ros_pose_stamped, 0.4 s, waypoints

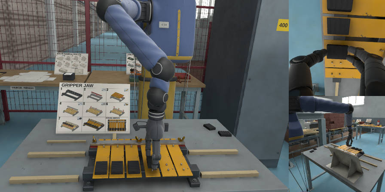R 944 -263 106, 0 0 -100, -100 8 0, 59, tips 0 -40 176, 15 41 178, -15 41 178. Base. Camera 1698 -452 607, -94 17 -30, 17 98 5
pose: {position: {x: 0.9443, y: -0.2631, z: 0.1065}, orientation: {x: -0.680, y: 0.733, z: 0.001, w: 0.001}}
gripper: {position: 0.0588}
thumb: {thumb_x: 0.0000, thumb_y: -0.0401, thumb_z: 0.1755}
index: {index_x: 0.0152, index_y: 0.0412, index_z: 0.1778}
middle: {middle_x: -0.0152, middle_y: 0.0412, middle_z: 0.1777}
base: {forward: 0.0000, left: 0.0000, turn_left: 0.000}

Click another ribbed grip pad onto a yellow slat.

pose: {position: {x: 0.9450, y: -0.2668, z: 0.1039}, orientation: {x: -0.682, y: 0.732, z: -0.002, w: 0.001}}
gripper: {position: 0.0453}
thumb: {thumb_x: 0.0000, thumb_y: -0.0086, thumb_z: 0.1652}
index: {index_x: 0.0152, index_y: 0.0148, index_z: 0.1711}
middle: {middle_x: -0.0152, middle_y: 0.0148, middle_z: 0.1711}
